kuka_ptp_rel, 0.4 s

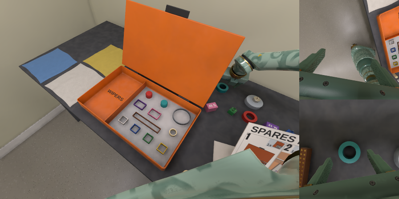R joints 87 66 -123 74 -114 44 -133, 481 -561 58, 27 -20 -94, -60 -80 0, 83. L joints 108 64 -81 100 154 -140 92, 438 364 401, 0 0 -100, 0 -100 0, 110. Torso joints 390. Base. Head -17 54. Camera 118 -21 616, 56 -17 -81, -29 -96 0

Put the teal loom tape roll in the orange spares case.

R: PTP_REL {A1 -0.99, A2 -0.70, A3 0.24, A4 -1.10, A5 0.64, A6 -0.79, A7 -0.03}
